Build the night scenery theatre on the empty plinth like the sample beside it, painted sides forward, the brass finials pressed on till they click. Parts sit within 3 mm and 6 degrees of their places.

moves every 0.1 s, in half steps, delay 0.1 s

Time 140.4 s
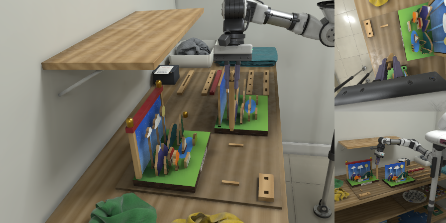C527 R541596479491596473403498525015e571558581

R477516600
R479524595
R483534579
R486540559
R492536531
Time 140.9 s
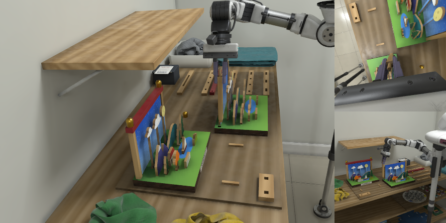C527 R536604502491596474403498525015e575564601

R498526510
R500514500
hold
hold
hold
R499504502
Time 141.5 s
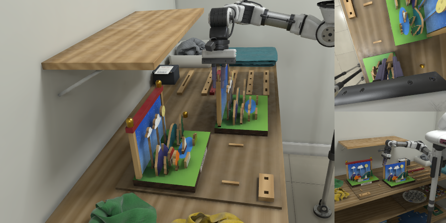C527 R535608503492596474403498525015e576565602

R500506504
R500508504
R499508502
R500508500
R501508498
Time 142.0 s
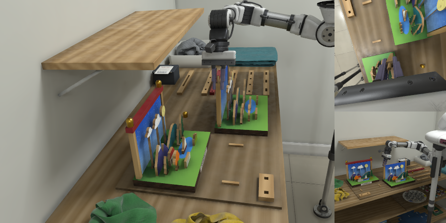C527 R535610504492596474403498525015e576566602

R500512500
R500516500
R500512500
hold
hold
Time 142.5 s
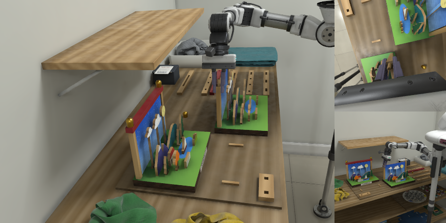C527 R535612504492596474403498525015e575568603

R500500500500500500510
R500500500500500500509
hold
hold
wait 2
R500498500
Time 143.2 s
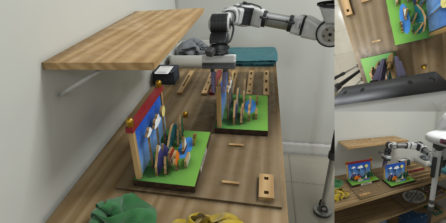C527 R535612504492596474403498525024e576568603

R500486500
R500470500
R500450500
R500436504
R504438523
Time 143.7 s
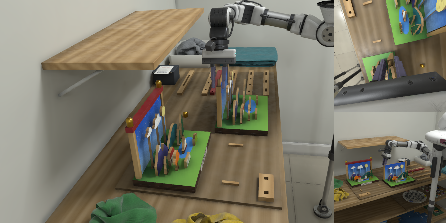C527 R535604504492596474403498525024e576563602

R510450547502500501504
R517466575
R522476596504500500505
R524484605506500500500
R524492607506500500500
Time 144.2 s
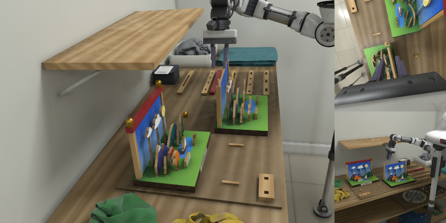C527 R540593522491597476403497525029e587559617

R524498607506500500500
R524502607508500501500e560514568
R524504607508500501500
R522508607508500501500
R522512607508500501500
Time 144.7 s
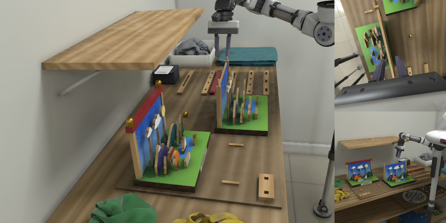C527 R546593552490598483403494525029e604563635

R519514608510502502500
R517518607510502502500
R518522605510500502500
R516528604508500501500
R512532605508500501500
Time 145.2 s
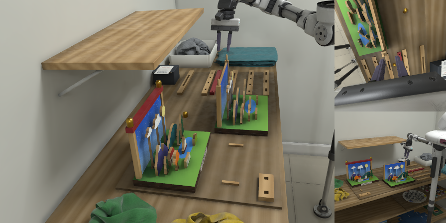C527 R551598581488599491404490525029e623568647

R509536602508500501500
R505542600508502501500
R500550596508502501500
R493558592508500501500
R486568582507500503500
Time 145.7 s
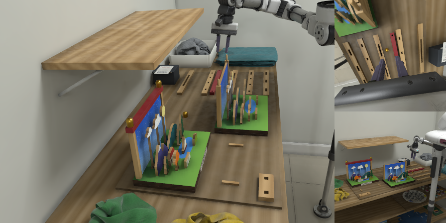C527 R552610609487599498404488525029e638576653

R482576570507500503500
R481586557e511546504
R484594541504500501500
R492590522504502501500
R497576507
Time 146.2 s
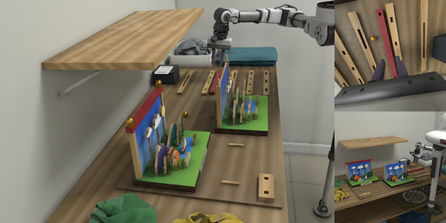C527 R548633625485599503404485524029e641588654

R497554501
R498532499
R500514500
hold
R501500498
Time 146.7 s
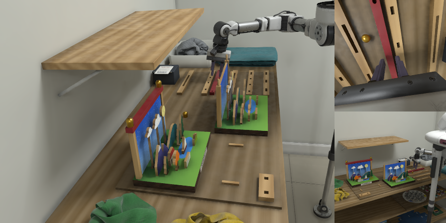C527 R547644626485599504404484525029e642592654

hold
R500502500
R500514500501498498500
R501528498
R499532497
R500526500e499518497
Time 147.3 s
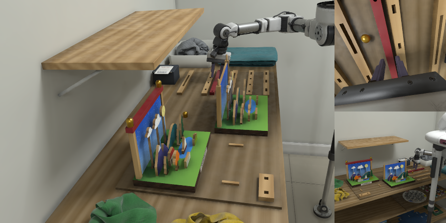C527 R547648625486599504404485524029e641594653

R502516501e501514498
R502510501e503510499
R504506500
R505504498499500497500
R505506498495500490500
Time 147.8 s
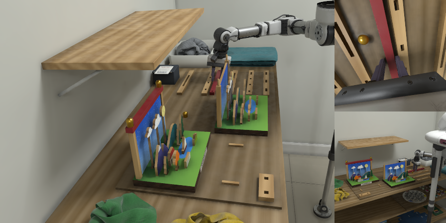C527 R548651625485599504404485524030e642596653

R503508499496500483500
R500508500496500482500
R500508500497500486500
R500504500497500492500
hold
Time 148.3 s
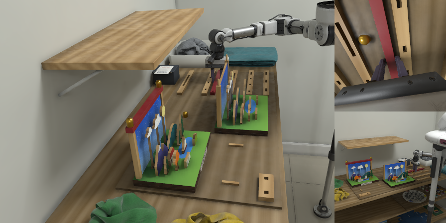C527 R548653625499600500403499524029e636595652

hold
R500500500502500501471
hold
R500500500500500500500
hold
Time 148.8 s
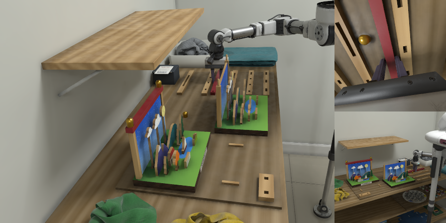C527 R548653625499600500403499524022e636595652

hold
hold
R500486500
R500466500
R499434502
R501408503
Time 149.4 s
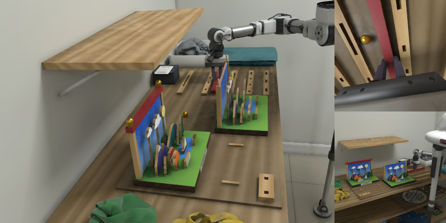C527 R548648625499600500403499524021e636591652

R503396499
R505392493
R511392483e499432497
R518396470e504422495
R521404455e507420492
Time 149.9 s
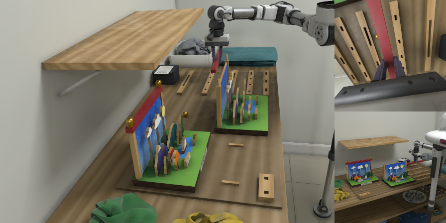C527 R550619622499600500403499524021e636574652

R524412441e506412485
R519424426e494422481
R511432414
R503444407
R497452401
